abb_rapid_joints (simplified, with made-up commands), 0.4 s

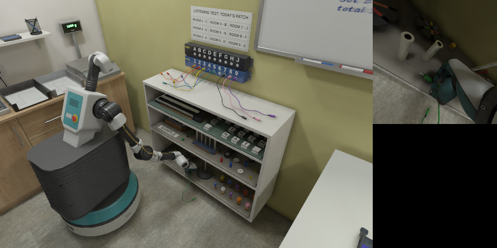R joints 36 25 50 38 -28 -17, 502 -467 167, -8 0 -100, 99 -14 -8, 0, tips 18 36 107, 19 52 108, 7 44 66, -10 42 59, -22 41 53. Torso joints 13. Base. Camera -536 -1176 1549, 67 46 -58, 55 -83 -3
MoveAbsJ [36.2,24.7,50.1,38.3,-28.3,-17.4], v10, fine, tool0;
g_MoveTo 0.0;
Set_thumb [18.0,36.2,106.7];
Set_index [19.1,52.0,107.6];
Set_middle [6.8,44.2,65.6];
Set_ring [-10.4,42.0,58.8];
Set_little [-21.9,41.1,52.9];
Set_torso [12.8];
Set_base [0.0,0.0,0.0];

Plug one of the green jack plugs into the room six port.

MoveAbsJ [35.3,22.6,50.2,23.5,-26.4,3.5], v150, fine, tool0;
g_MoveTo 0.1;
Set_thumb [18.2,39.8,104.8];
Set_index [19.6,49.1,105.7];
Set_middle [6.8,44.3,65.7];
Set_ring [-10.5,42.2,58.4];
Set_little [-21.6,41.0,52.8];
Set_base [-0.1,0.2,0.0];
